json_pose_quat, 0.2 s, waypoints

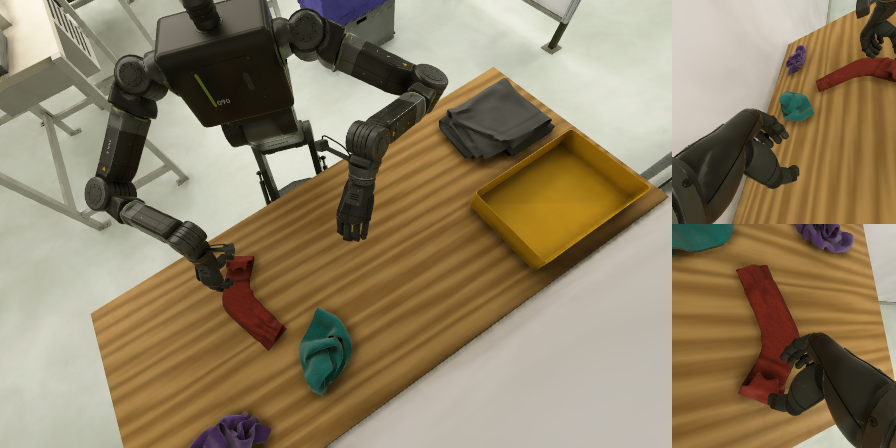R 445 -172 885, -39 14 -91, 86 -30 -41, 55, tips 15 11 124, 21 82 126, 4 82 125, -13 83 122, -28 84 109. L 464 228 1068, 0 0 -100, -85 53 0, 45, tips 15 -17 125, 21 -77 125, 4 -77 125, -13 -76 121, -27 -79 109. Base. Camera 793 225 1786, -42 -5 -91, 18 97 -14
{"right": {"position": [0.445, -0.172, 0.885], "rotation": [0.171, -0.796, -0.568, 0.121], "gripper": 0.055, "thumb": [0.015, 0.011, 0.124], "index": [0.021, 0.082, 0.126], "middle": [0.004, 0.082, 0.125], "ring": [-0.013, 0.083, 0.122], "little": [-0.028, 0.084, 0.109]}, "left": {"position": [0.464, 0.228, 1.068], "rotation": [0.000, -0.485, 0.875, 0.000], "gripper": 0.045, "thumb": [0.015, -0.017, 0.125], "index": [0.021, -0.077, 0.125], "middle": [0.004, -0.077, 0.125], "ring": [-0.013, -0.076, 0.121], "little": [-0.027, -0.079, 0.109]}, "base": [0.000, 0.000, 0.000]}

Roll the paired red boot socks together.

{"right": {"position": [0.428, -0.167, 0.884], "rotation": [0.142, -0.801, -0.572, 0.103], "gripper": 0.056}, "left": {"rotation": [0.000, -0.485, 0.875, -0.001], "gripper": 0.044, "thumb": [0.015, -0.016, 0.124], "index": [0.021, -0.076, 0.125], "middle": [0.005, -0.077, 0.125], "ring": [-0.013, -0.077, 0.122], "little": [-0.028, -0.079, 0.110]}}
